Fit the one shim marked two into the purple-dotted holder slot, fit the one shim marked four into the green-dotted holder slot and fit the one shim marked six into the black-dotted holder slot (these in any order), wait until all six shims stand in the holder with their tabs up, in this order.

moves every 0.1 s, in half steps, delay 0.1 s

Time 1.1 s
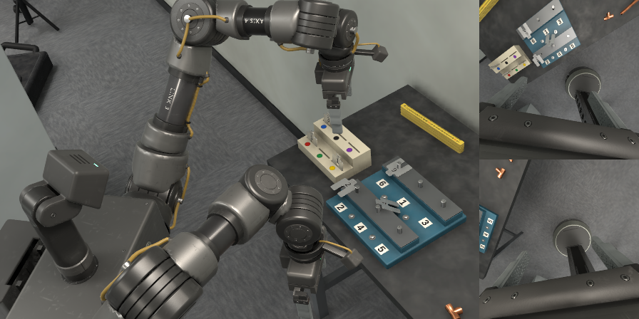C544 R486756420500600500473500404110e437680375 L511736517500600500473500404110e449672527

hold
L503514503497498500500
L510536507494496500500e502510516
L520566513492494500500e507520528
L528588520489492500500e517536543
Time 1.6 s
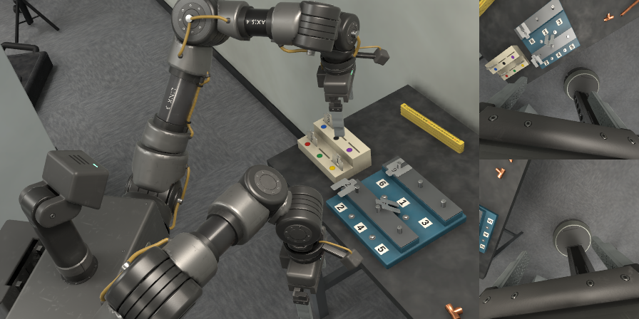C544 R486756420500600500473500404110e437680375 L512740518500600497475498403110e449674529

L532604522486490500500
L535612524486490500500
L533612523486490500500
L532610522489490500500
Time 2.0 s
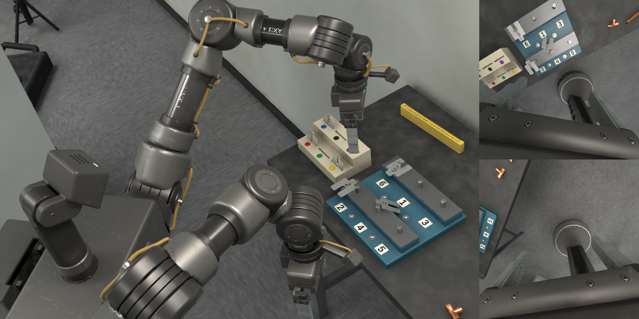C544 R486756420500600500473500404110e437680375 L519761522500599489481489403110e454683538

L529608519489492500500
L528610520489492500500
L529612522489492500500
L529612522490492499500
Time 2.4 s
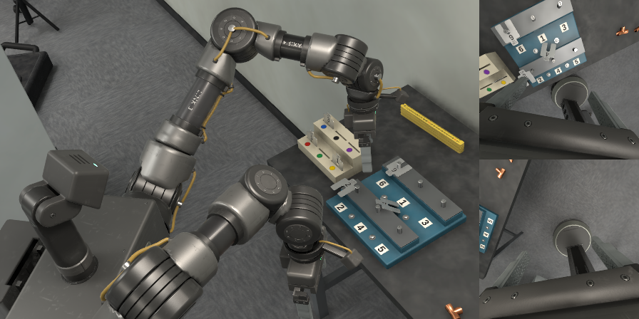C544 R486756420500600500473500404110e437680375 L524782526499598481487481403110e461697546

L528606520492494500500
L525596518492494500500
L520580513493494499500
L515572511494496500500
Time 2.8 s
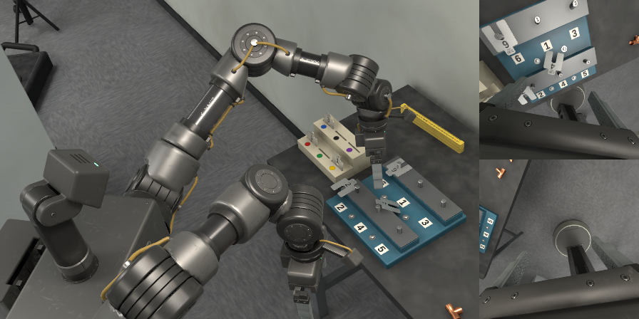C544 R486756420500600500473500404110e437680375 L530802530499597475491475404110e468710549

L512556508496498499500
L509540505497498500500
L506522503
hold
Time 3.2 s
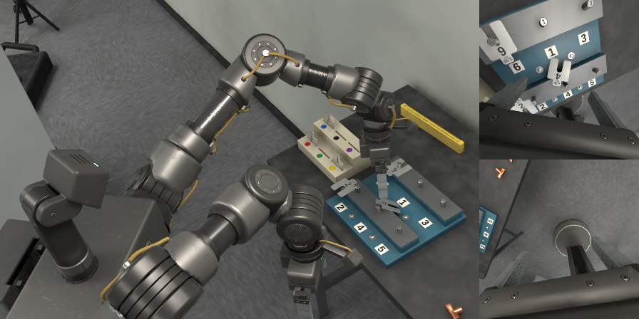C544 R486756420500600500473500404110e437680375 L532813532500596472493472404110e471718550

hold
hold
hold
L500510497500500500460
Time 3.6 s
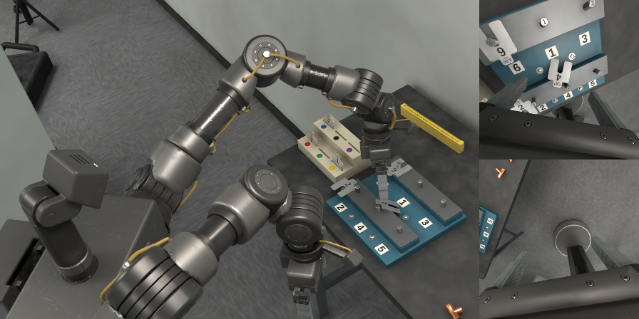C544 R486756420500600500473500404110e437680375 L532813532500596472493472404110e472719550

L500518494500500500460
L501524493500498500460
L501524493499498499465
L500526494
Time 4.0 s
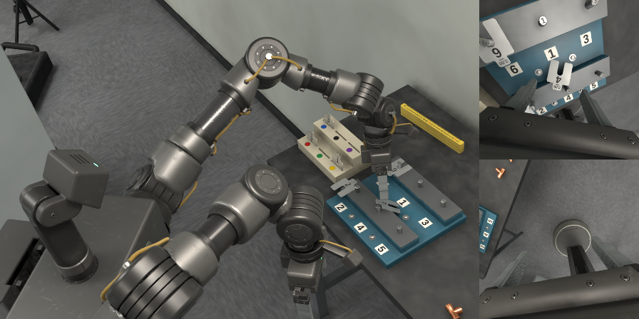C544 R486756420500600500473500404110e437680375 L532817531500596472494472404070e473721550

L500526494499500501500
L501524493499500501500
L503524491
L501522493
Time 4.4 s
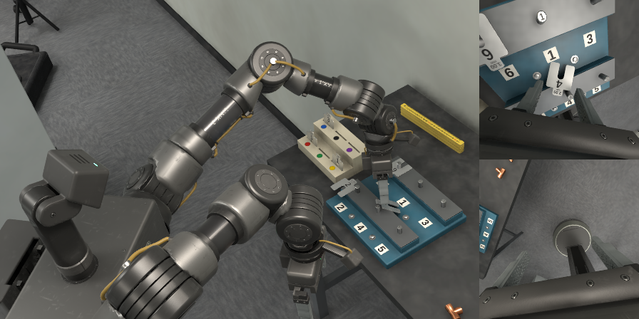C544 R486756420500600500473500404110e437680375 L532822529500596471494471404057e474724549

L500518494
L498516496
L500514494
hold
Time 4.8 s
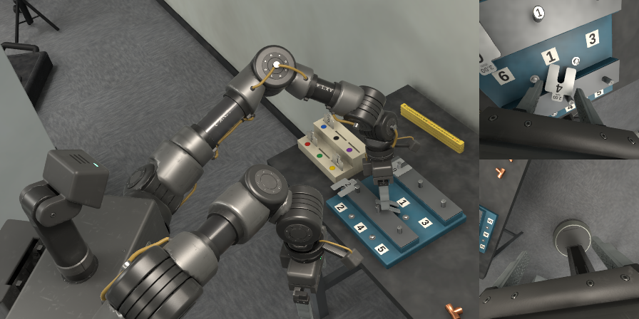C544 R486756420500600500473500404110e437680375 L532826528500596471494471404057e475726549

hold
L499500499
L497500500500498500460
L500500500500498500460
L500500500500500500460
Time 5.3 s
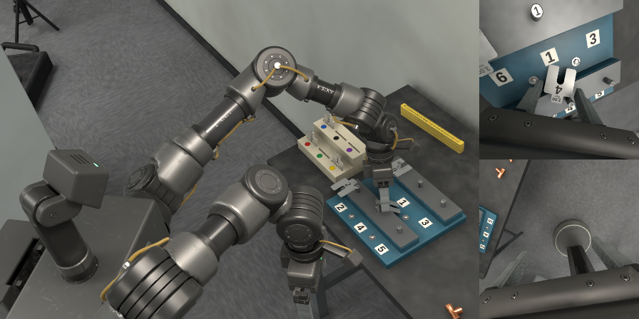C544 R486756420500600500473500404110e437680375 L532826528500596471494471404056e475727549

L500500500500500500490
L499498499500500500490
L500498500500500500490
hold
L500500500
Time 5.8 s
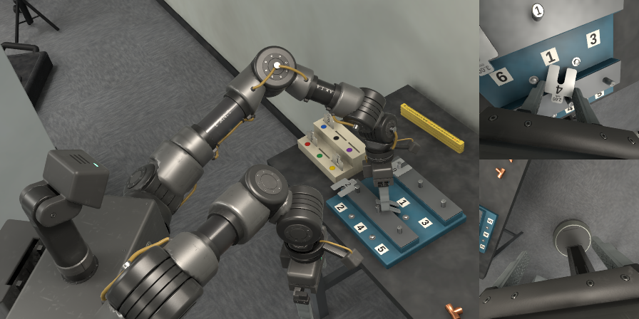C544 R486756420500600500473500404110e437680375 L532826528500596471494471404049e475726549

hold
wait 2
L499478501
L497458503
L496446507503506497500
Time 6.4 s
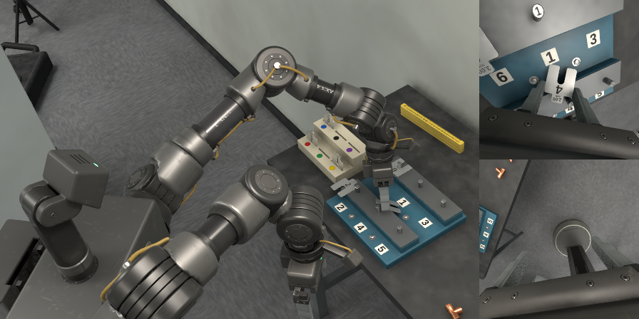C544 R486756420500600500473500404110e437680375 L532826528500596471494471404049e475726549

L491450513508516491500
L484460526516536480500
L479468537526554469500
L475472545531564464500
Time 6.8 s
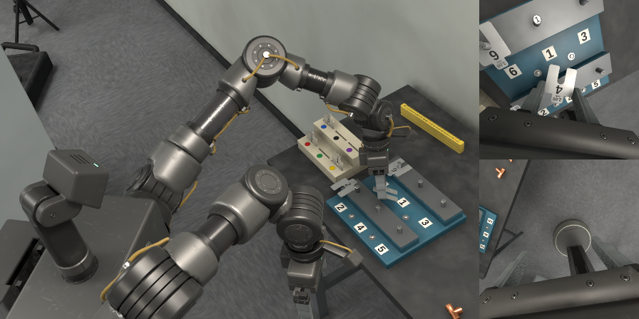C544 R486756420500600500473500404110e437680375 L531816531503597476482477404049e470719551

L472472545533566462500
L472472545531566461500
L472472545533566462500
L470476546537564469500
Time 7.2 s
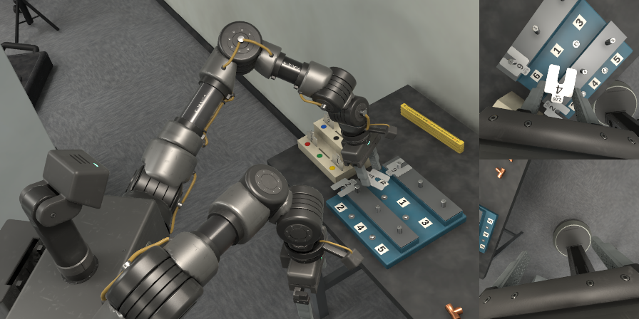C544 R486756420500600500473500404110e437680375 L526811540522597491440506420049e457714560

L469482548544562476500e440486526
L466488551552558483500
L464492554560556488500
L461494556563554491500
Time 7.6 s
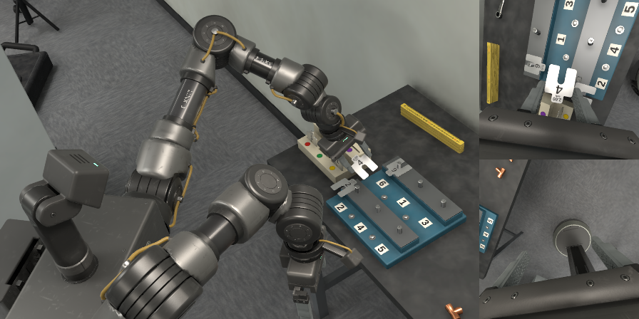C544 R486756420500600500473500404110e437680375 L520807549538592506417537458049e444712567

L462494555565554492500
L464494556563554494500
L465494555562552492500
L464494554563552491500e454494514
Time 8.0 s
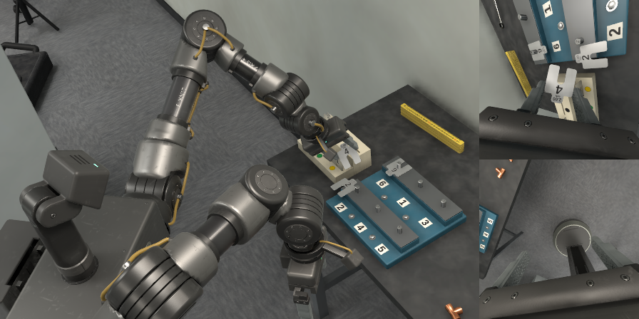C544 R486756420500600500473500404110e437680375 L512806560549583527413549509049e438708567

L465492549562552492500
L466490548559550492500
L470492541554546493500
L470502541551542493500
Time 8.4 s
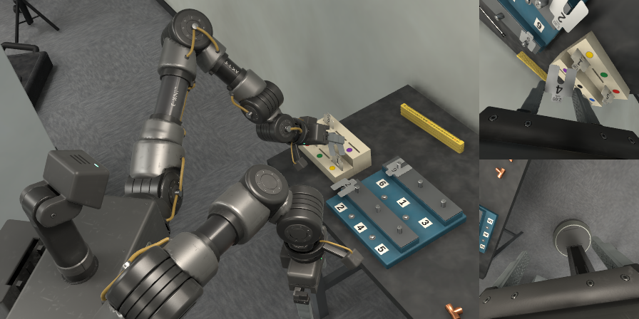C544 R486756420500600500473500404110e437680375 L506805570565566538427539557049e428708570

L470516541551538495500
L470532541549532497500
L473548538545524499500
L478550532537514499500
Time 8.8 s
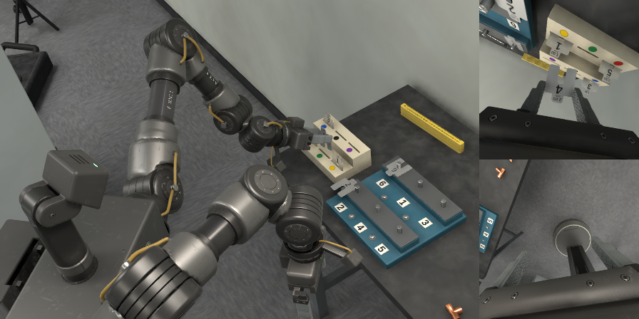C544 R486756420500600500473500404110e437680375 L500807578577551539446517583049e418717576

L487544523525508499500
L496532516514506500500
L505522510
L507516504503500500500
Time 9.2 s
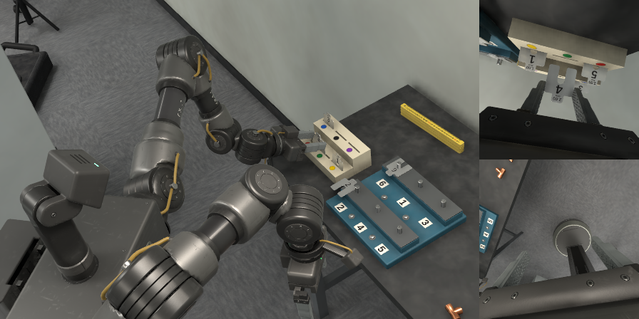C544 R486756420500600500473500404110e437680375 L497816583580543542453501588049e421730579

hold
hold
hold
hold
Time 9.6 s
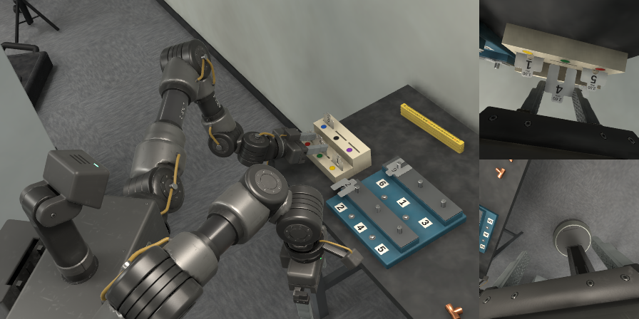C544 R486756420500600500473500404110e437680375 L498818584580543543453500588049e423732579

hold
hold
L504504501
L506510503501502501500
hold
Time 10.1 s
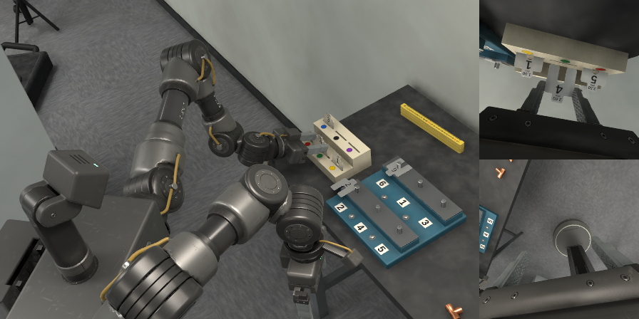C544 R486756420500600500473500404110e437680375 L498819584580543542453500588049e423732579

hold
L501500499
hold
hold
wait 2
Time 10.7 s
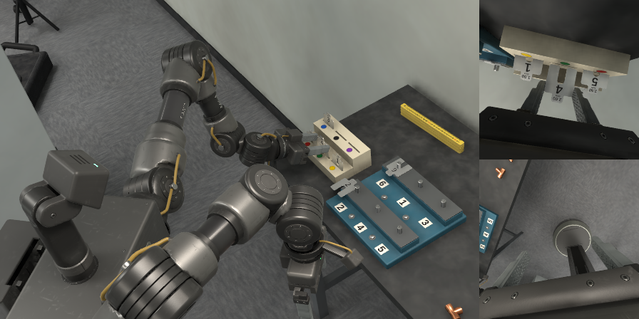C544 R486756420500600500473500404110e437680375 L499819584580543542454499589049e423733579

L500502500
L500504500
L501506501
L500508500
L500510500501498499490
